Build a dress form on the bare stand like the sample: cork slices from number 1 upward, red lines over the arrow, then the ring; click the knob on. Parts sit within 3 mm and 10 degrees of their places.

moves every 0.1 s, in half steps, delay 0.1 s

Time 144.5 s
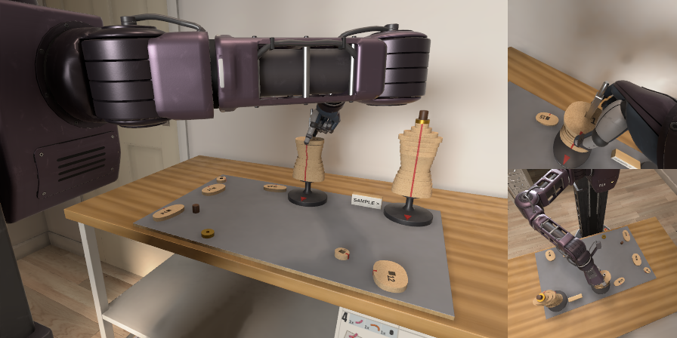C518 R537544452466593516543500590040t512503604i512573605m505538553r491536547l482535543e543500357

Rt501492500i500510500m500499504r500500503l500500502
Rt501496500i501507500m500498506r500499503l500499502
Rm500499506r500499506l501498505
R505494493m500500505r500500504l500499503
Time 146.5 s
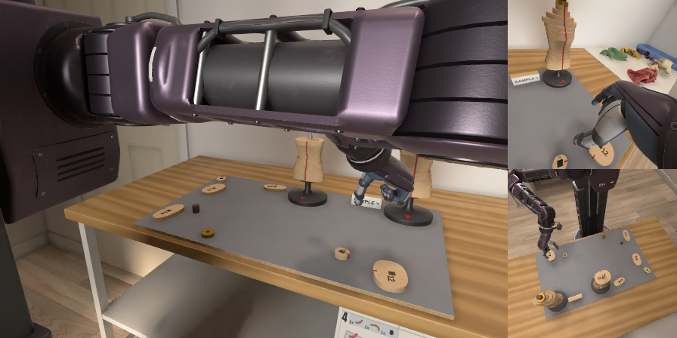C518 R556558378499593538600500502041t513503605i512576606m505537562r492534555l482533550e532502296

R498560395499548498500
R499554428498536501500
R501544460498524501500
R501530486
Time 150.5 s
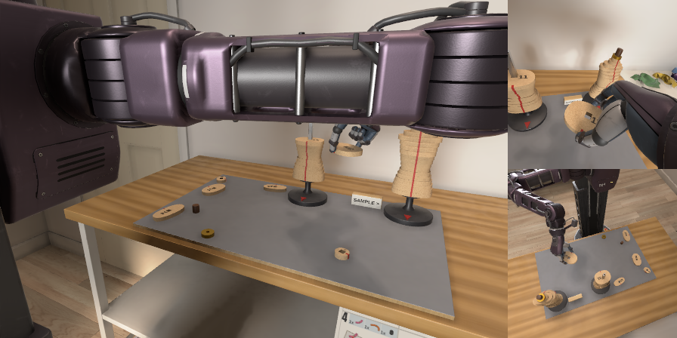C518 R547536411484592536592500540033t512508604i512570606m505537553r492535548l482535543e542501319

R472420610500450500500e512464595
R470426614502448499500r499501499e506462600
R470438617502446499500e499472608
R474460608500448497500e493478603
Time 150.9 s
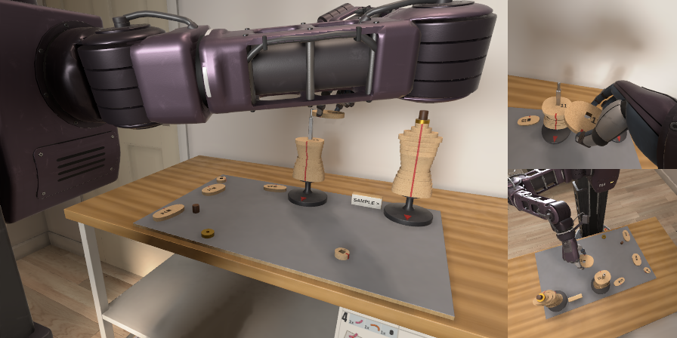C518 R542521432473592529574500567033t512508604i512570606m505538553r492535547l482535543e545495337

R479488593497454497500e489492593
R487508568499464496500e488498570
R492518543499476496500e492508543
R497514521500488497500
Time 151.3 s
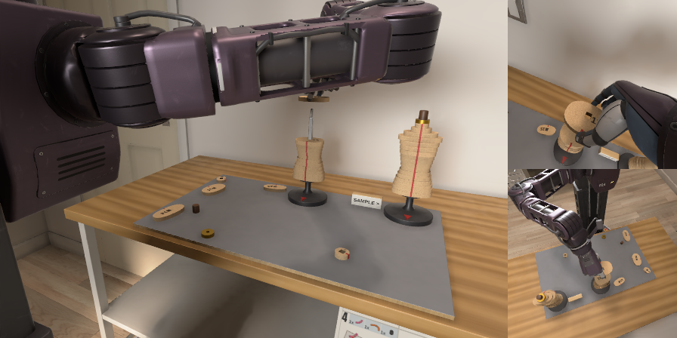C518 R538517450467592518550501587033t512508604i512570606m505538553r491536547l482535543e543492356

hold
hold
R497500497502500499500
hold
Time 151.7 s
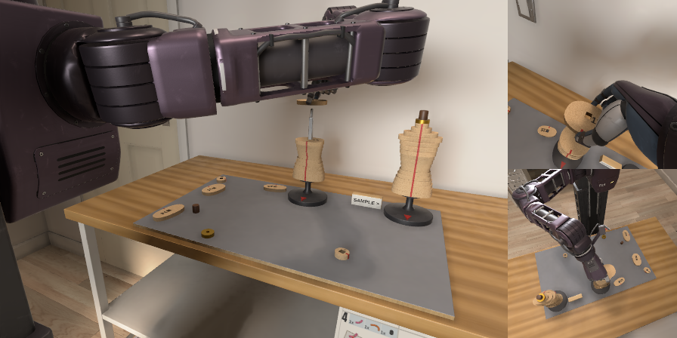C518 R537518453467593516545500589033t512508604i512570606m505538553r491536547l482535543e542493359

hold
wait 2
R496498498
R496498495
hold
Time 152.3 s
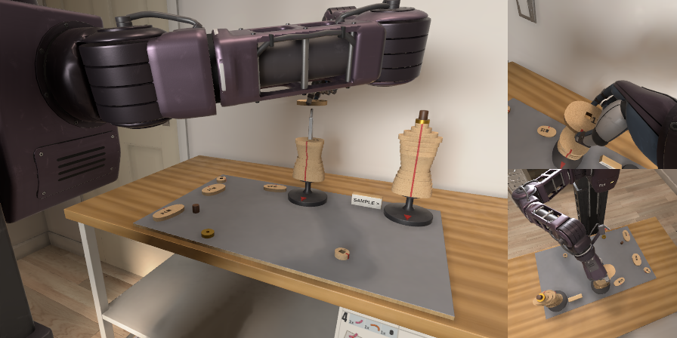C518 R537519453467593517545500589033t512508604i512570606m505538553r491536547l482535543e542493358

hold
hold
R496506501
R496514501
R497524500
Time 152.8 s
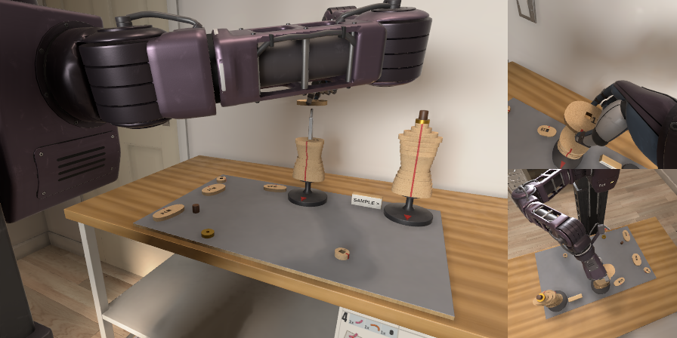C518 R537519452467593517545500589033t512508604i512570606m505538553r491536547l482535543e542493358

R499528498
R499528498
R497528500
R497528500
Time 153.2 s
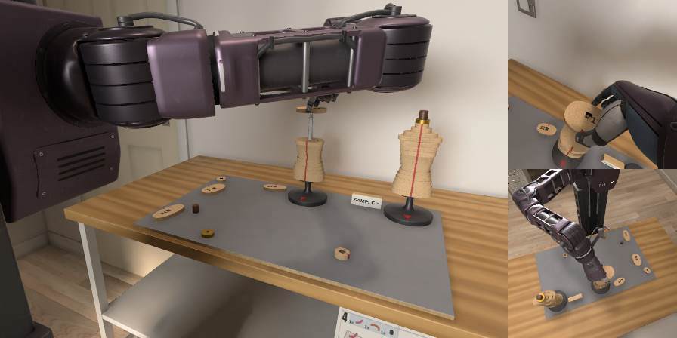C518 R537525452467593517545500589033t512508604i512570606m505538553r491536547l482535543e543496357

R496530498
R497538500
R497546500
R497552500
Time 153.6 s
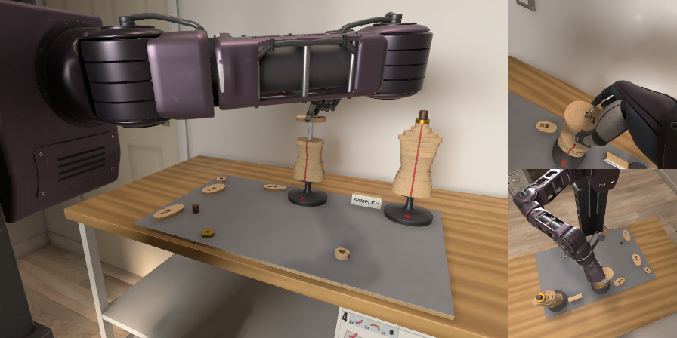C518 R537530452467593517545500589033t512508604i512570606m505538553r491536547l482535543e543498357

R496550498t501511499i501489499
R497540500t500504500i500496500
R497526500t500499500i500501500
R497512500t500497500i500503500
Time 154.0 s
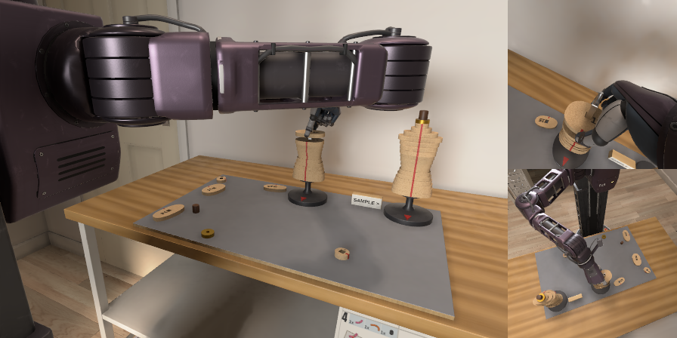C518 R537540453467593517545500590034t512507604i512571605m505538553r491536547l482535543e543502357

Rt500495500i500505500
Rt500491500i500509500m500499504r500500503l500500501
Rt500494500i500506500m500498506r500499503l501498503
Rm500499506r500498506l501498505
